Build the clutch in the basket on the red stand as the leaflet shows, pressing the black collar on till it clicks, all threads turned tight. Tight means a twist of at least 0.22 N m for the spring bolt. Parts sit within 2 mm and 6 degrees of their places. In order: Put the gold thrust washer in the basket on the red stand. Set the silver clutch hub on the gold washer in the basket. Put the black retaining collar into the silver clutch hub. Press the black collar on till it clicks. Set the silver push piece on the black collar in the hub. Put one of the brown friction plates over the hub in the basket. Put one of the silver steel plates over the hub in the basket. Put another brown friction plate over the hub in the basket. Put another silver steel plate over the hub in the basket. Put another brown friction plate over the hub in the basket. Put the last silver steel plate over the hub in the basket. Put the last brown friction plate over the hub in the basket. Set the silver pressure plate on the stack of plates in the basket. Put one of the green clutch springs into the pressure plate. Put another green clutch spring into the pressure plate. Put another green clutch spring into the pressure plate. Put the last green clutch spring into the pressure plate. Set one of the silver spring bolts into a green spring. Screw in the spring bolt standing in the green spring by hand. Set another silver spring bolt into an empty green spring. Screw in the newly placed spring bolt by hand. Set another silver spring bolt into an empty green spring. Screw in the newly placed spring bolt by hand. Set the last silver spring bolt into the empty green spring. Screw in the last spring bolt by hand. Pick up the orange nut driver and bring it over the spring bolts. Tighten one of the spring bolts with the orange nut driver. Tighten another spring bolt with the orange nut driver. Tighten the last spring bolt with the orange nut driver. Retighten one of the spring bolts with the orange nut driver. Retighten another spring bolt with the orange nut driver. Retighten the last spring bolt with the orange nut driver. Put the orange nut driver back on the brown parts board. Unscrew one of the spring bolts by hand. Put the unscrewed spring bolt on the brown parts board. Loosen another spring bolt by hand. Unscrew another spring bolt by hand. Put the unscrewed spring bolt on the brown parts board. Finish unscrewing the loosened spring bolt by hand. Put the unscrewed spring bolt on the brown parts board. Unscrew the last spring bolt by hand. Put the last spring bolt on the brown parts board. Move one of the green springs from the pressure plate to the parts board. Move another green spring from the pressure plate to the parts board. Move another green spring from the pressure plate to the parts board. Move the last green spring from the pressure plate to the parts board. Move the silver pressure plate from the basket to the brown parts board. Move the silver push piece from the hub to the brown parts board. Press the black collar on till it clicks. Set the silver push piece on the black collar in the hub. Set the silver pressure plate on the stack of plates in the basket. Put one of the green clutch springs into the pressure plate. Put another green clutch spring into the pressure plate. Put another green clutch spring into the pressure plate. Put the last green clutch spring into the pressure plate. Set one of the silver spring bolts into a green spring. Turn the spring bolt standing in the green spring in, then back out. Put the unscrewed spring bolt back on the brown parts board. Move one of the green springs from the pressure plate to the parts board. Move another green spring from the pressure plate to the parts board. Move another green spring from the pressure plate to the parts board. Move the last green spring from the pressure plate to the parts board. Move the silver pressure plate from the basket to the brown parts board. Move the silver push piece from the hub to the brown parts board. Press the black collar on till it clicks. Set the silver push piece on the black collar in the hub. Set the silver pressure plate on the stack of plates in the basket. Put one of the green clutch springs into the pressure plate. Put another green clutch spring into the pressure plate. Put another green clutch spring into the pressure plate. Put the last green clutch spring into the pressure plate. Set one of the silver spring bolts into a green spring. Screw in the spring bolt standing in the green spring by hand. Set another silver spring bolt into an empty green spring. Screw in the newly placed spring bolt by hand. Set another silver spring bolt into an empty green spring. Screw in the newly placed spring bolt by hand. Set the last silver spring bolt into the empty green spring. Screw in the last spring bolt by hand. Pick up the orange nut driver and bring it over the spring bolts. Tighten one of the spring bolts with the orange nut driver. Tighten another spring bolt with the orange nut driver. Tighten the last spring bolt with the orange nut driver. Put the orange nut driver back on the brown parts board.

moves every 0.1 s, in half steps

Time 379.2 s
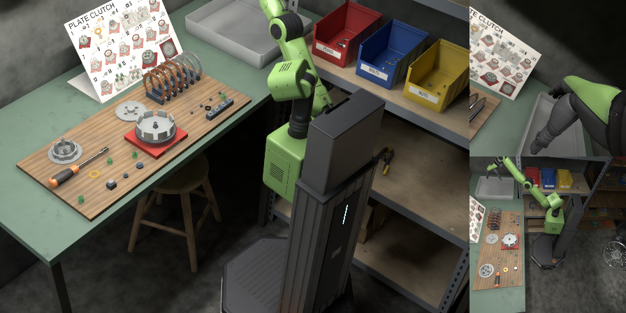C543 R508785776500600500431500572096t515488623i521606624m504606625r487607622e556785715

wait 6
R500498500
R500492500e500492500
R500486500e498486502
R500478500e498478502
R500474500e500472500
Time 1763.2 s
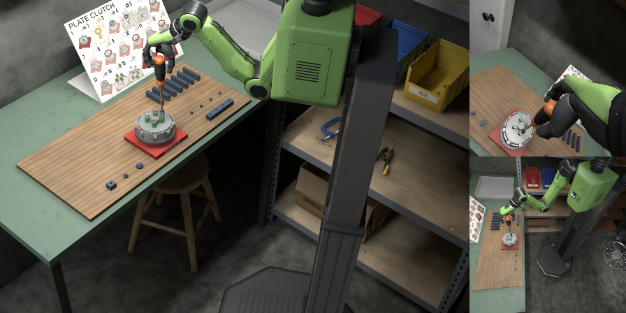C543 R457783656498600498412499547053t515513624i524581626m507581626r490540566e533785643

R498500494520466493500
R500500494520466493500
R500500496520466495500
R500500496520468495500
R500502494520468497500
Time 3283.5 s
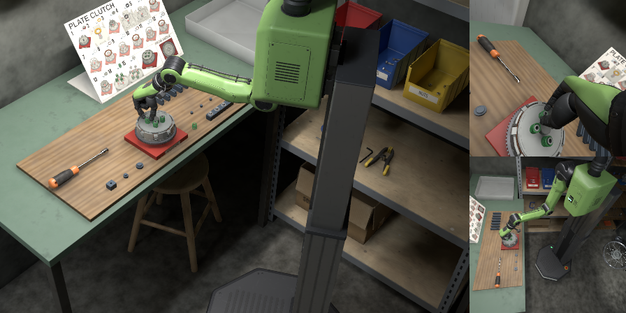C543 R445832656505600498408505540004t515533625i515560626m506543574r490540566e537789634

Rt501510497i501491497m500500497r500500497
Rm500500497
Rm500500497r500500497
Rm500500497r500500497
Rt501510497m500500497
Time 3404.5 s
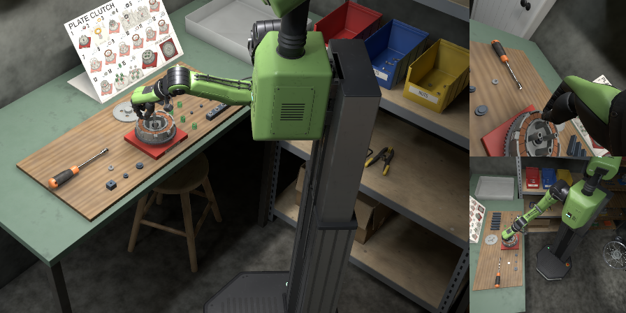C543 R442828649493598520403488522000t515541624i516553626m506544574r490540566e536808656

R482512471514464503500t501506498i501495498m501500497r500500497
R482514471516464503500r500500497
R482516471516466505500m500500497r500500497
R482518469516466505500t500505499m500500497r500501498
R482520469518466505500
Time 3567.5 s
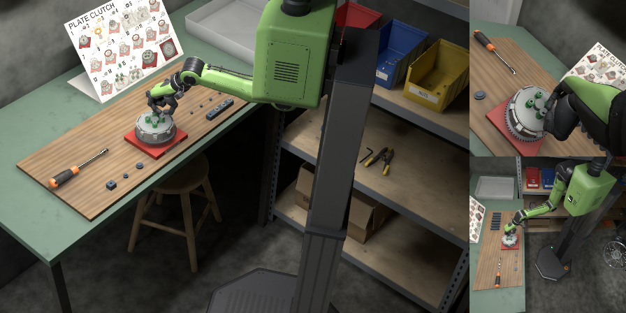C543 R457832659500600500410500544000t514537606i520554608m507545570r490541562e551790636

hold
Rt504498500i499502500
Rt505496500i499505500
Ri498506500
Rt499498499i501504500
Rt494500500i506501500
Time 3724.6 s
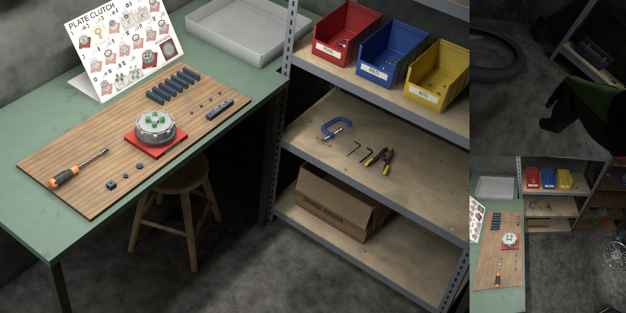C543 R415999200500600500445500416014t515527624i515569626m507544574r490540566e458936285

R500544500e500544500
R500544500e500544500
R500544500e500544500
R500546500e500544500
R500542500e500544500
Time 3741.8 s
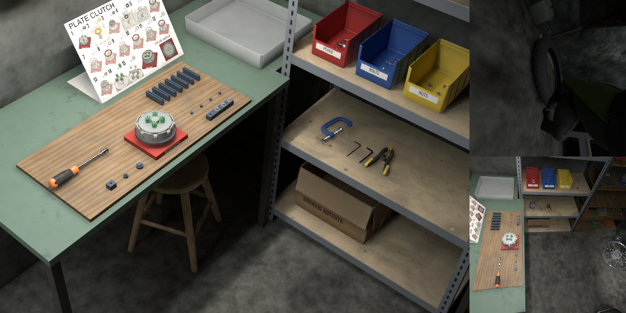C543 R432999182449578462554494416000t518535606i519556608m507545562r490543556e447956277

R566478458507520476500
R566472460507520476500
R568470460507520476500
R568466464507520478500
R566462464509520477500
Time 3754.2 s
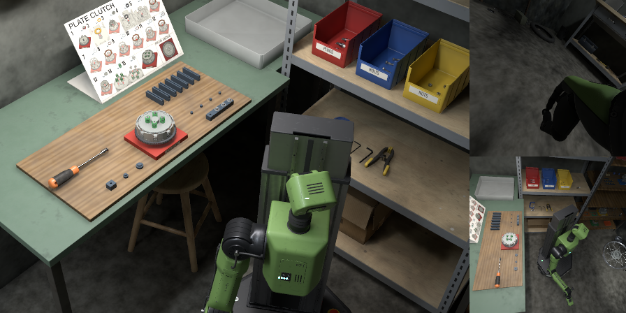C543 R486999459497600499466498406001t518534606i519555608m507545563r490543556e505961555

hold
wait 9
R502514500
R504532498500498500500t500505498r500500501
R508560500500496500500
R512582501500496498500t501505498
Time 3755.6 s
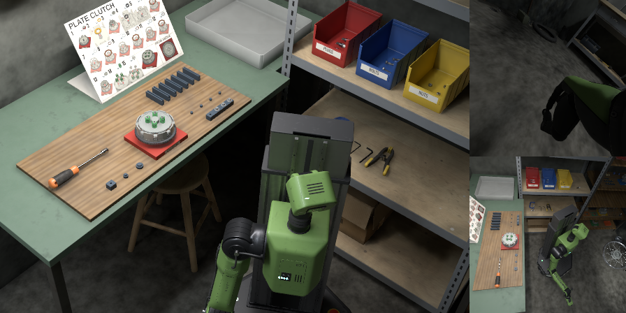C543 R487999458497600499468498405000t518535606i519555608m507545563r490543556e506961555

R518600507502494498500t501504498m500500501
R523604511502494498500
R527600519500494498500
R525590523500496498500
R521566521500496498500
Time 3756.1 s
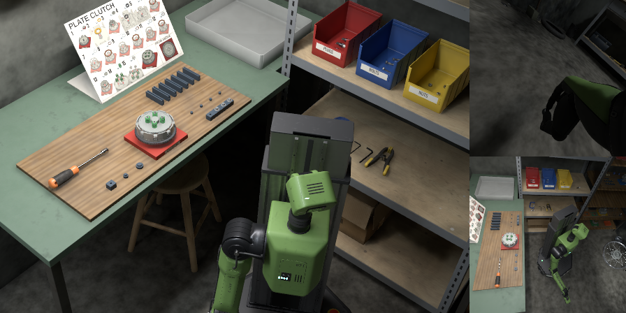C543 R493999463500600500473500404000t518535607i519555608m507545564r490543557e510961553

R515542513
R508518508
hold
R500500500
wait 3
R500508500e500508500
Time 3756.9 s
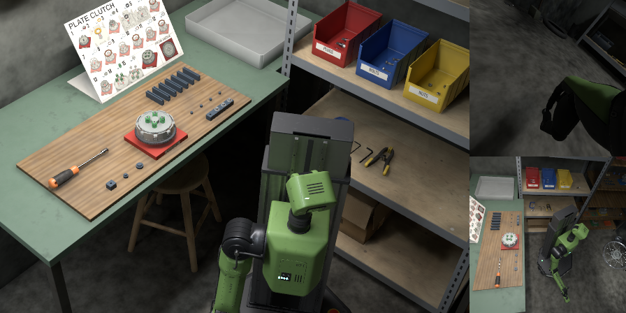C543 R494999464500600500473500404000t518535607i519555608m507545564r490543557e511961553

R500522500e500522500
R500538500e500536500
R500550500e500542496
R500554500e500544494
R502548500e500544498
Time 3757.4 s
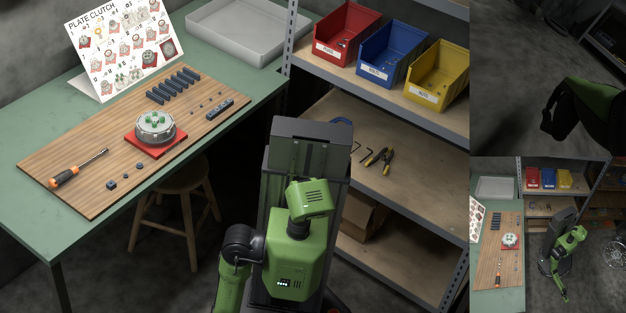C543 R494999464500600500473500404000t518535607i519555608m507545564r490543557e511970552

R500544500e500544500
R500544500e500544500
R500544500e500544500
R500542500e500544502
R500542500e500544502
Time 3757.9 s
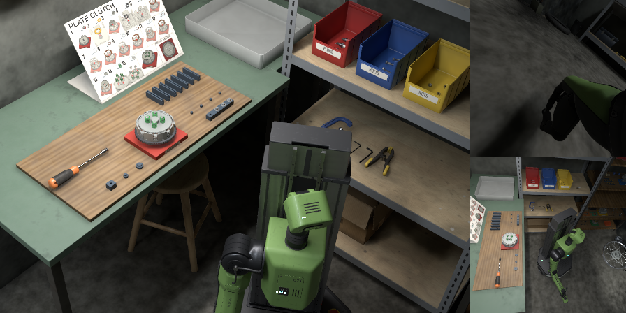C543 R494999464500600500473500404000t518535607i519555608m507545564r490543557e511981552

R500534500e500546506
R500520500e500534508
hold
hold
hold
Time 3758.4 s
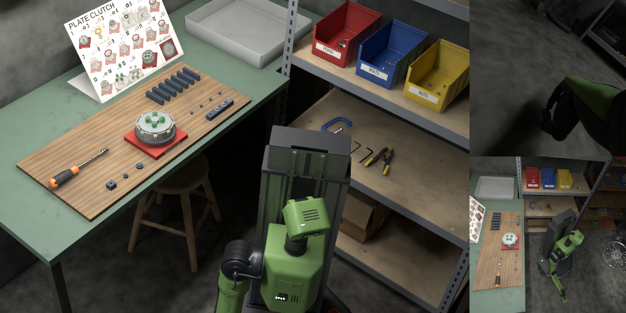C543 R494999464500600500473500404000t518535607i519555608m507545564r490543557e511988553

R500500500
hold
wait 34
Rt500505498i500497499
hold
hold
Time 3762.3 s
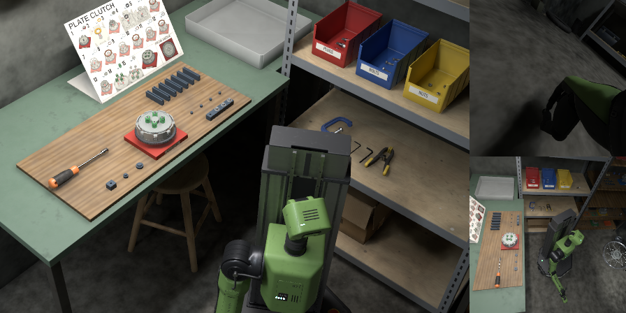C543 R494999464500600500473500404000t518535607i519555608m507545564r490543557e511988553

hold
hold
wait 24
R500504500
R500508500
hold
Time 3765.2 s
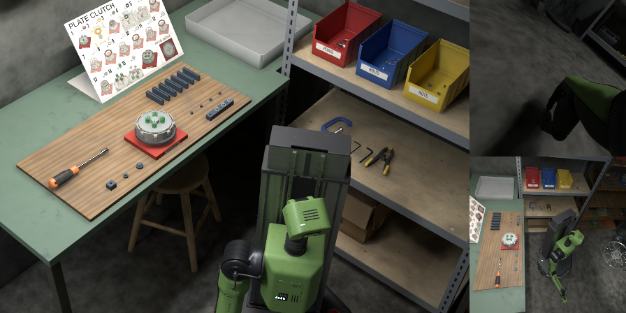C543 R494999464500600500473500404000t518535607i519556609m507545564r490543557e511988552

R500502500
hold
Ri501496498
hold
hold
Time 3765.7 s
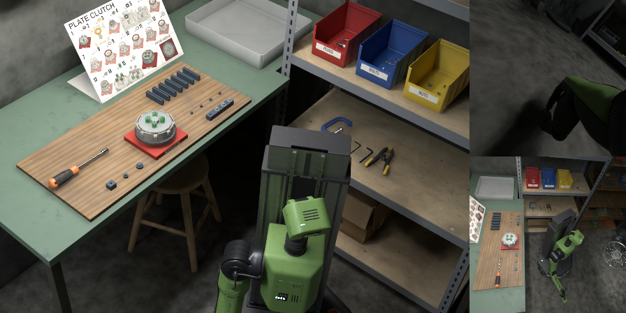C543 R494999464500600500473500404000t518535607i519555609m507545564r490543557e511988552

R497502490
R497502480
R496502466
R494502460
R494502462
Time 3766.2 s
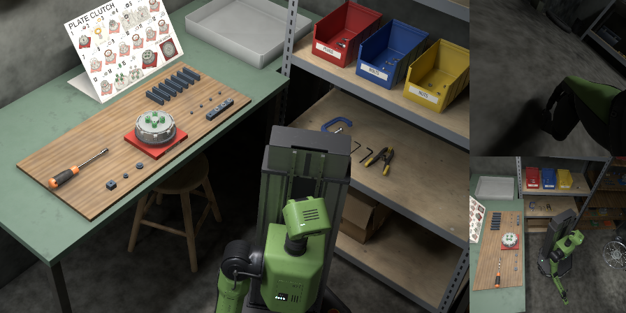C543 R493999457500600500473500404000t518535607i519555609m507545564r490543557e510986545

R496504472
R499506486
R500508496
R500506500
hold
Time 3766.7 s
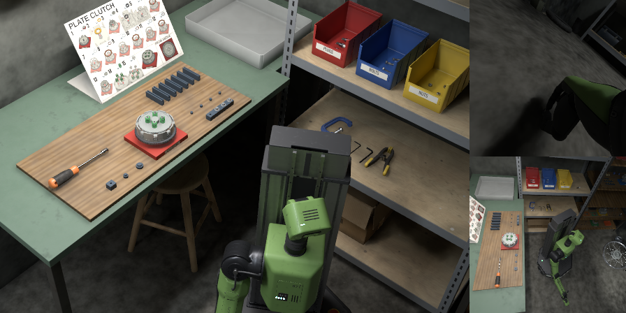C543 R493999454500600500473500404000t518535607i519555609m507545564r490543557e509984539

hold
R500500500
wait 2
R500502500t500503498i500496497r500499501
R500504500t500503499m500499501
R500504500t500502499i500497498m500499502r500499502
R500504500
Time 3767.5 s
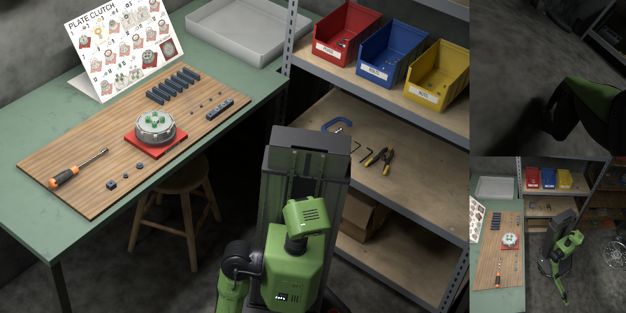C543 R493999454500600500473500404000t518535607i519555608m507544566r490542558e509984538

Ri500498499m500500502r500500502
R500504502m500500502r500500502
Rm500500502
Rm500500502r500499502
Rt500502500
hold
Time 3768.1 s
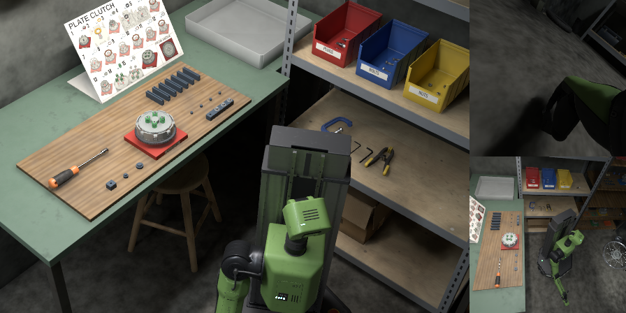C543 R493999454500600500473500404000t518535606i519555608m507544568r490541561e509983538

Rm500500501
R500504500500498500500
hold
R500504502500500500500r500500501
Rt501502499
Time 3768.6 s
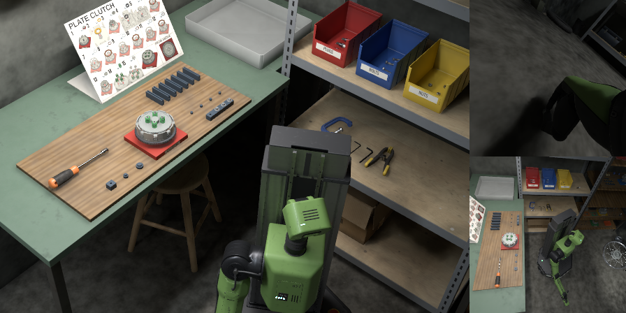C543 R493999454500600500474500403000t517534607i519555608m507544569r490541562e509983538

R500504502
hold
hold
R500504502
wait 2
Rt501504499i501497499r500500499
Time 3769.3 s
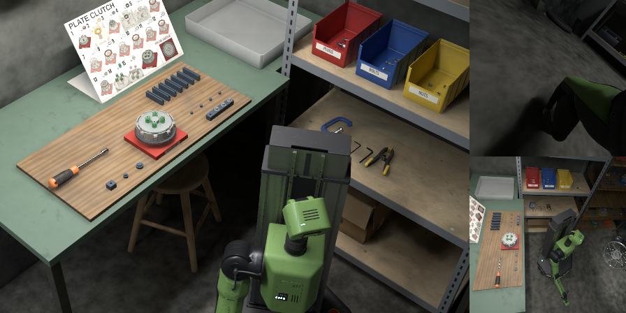C543 R493999454500600500474500404000t518534606i519555608m507544569r490541562e509983538

Rm500500498r500501498
R500496502i501496499m500500497r500500497
R498486502r500500497
R490478507500502500500t500505498i500496498m500501498r500501497
R479474513502506500500
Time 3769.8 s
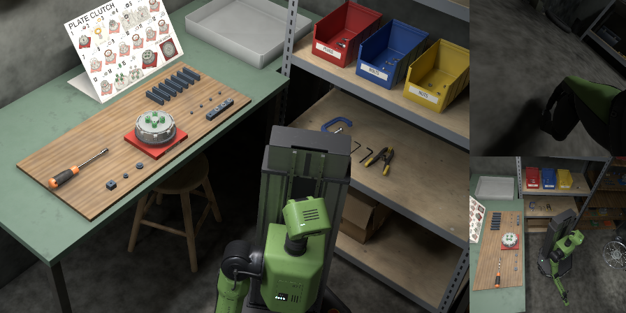C543 R491999455500600500473500404000t518535607i519555608m507544566r490542558e509984541

R458472528502514498500
R438470542502520498500
R431464552502524500500
R431458556502524500500
R433452560502526500500
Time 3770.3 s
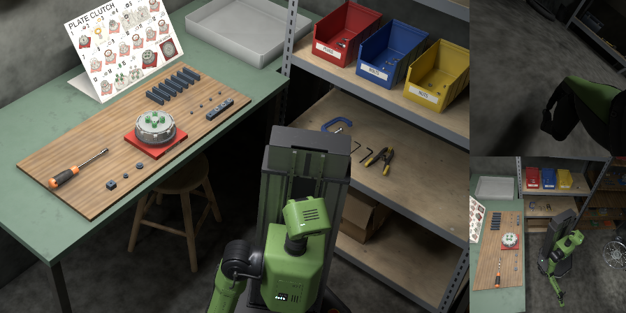C543 R476999467501600502455502411000t518535607i519555608m507545566r490542557e502987554

R439446561502526500500
R447440561502524500500
R453436563502522502500
R464430564500522502500
R474426566500522502500
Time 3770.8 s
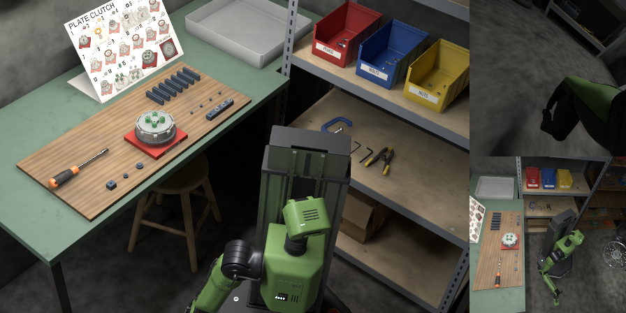C543 R464999483501600502437502422000t518535607i519555608m507545566r490542557e491985573

R484424565500520502500
R493424562498518502500
R503426560498518500500
R509430556498516500500
R510448541500510500500
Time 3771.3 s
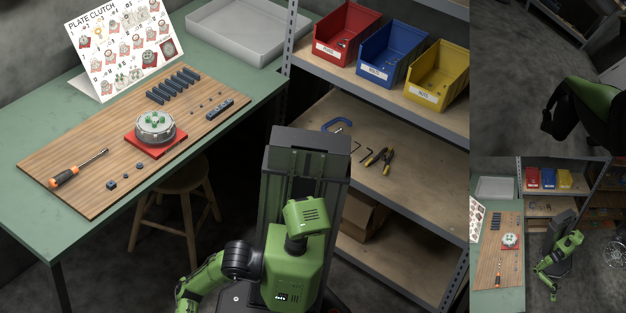C543 R464999498500600500426500433000t518535607i519555608m507545566r490542557e480977589

R510466528500506500500
R505484512
hold
hold
hold
hold
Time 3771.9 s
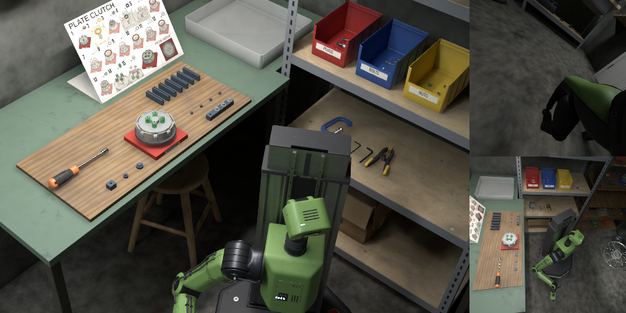C543 R465999501500600500425500434000t518535607i519555608m507545566r490542557e478975592

hold
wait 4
Rt501504498m500500499
hold
Ri501497498
Rt500503498m500500501r500500501
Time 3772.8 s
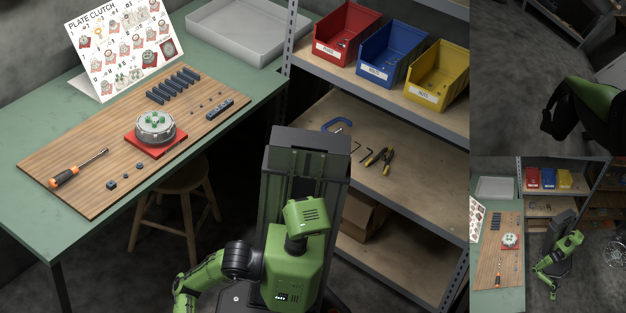C543 R465999501500600500425500434000t518535607i519555608m507545565r490542557e478975592

hold
hold
R500498502t500503499m500499501r500499501
R500494502e500494500
R500488500e502486500
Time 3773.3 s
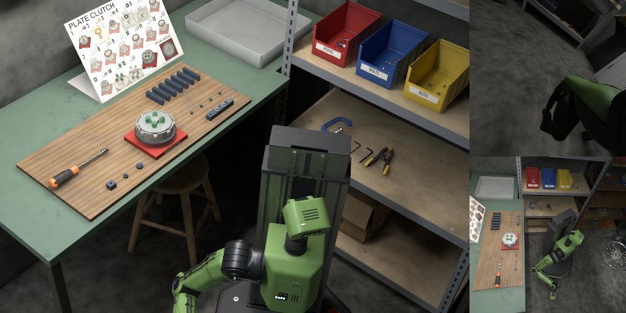C543 R465999501500600500425500434000t518535607i519555608m507544566r490541559e478974592

R500480500e502480498
R500472500e500474500
R500466500e500468500
R500460500e500460500
R500454500e500456498
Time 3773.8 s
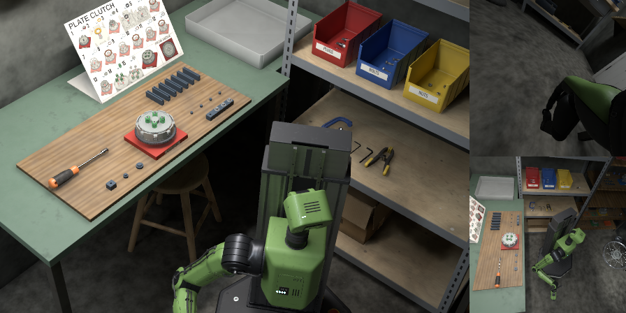C543 R465999501500600500425500434000t518535607i519555608m507544567r490541559e478967592

R500448500e498452498
R498442500e496452498
R498444500e496452498
R500448500e498452498
R500450500e500454500
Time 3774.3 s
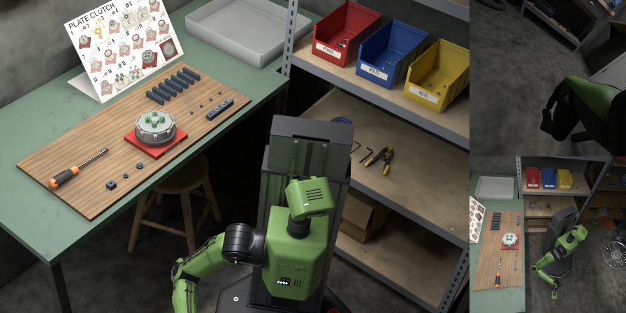C543 R465998501500600500425499434000t518535607i519555608m507544567r490541559e477954592

R500452500e500454500
R498450500e498454500
R498452500e500454500
R500452500e500454500
R500452500e500454500
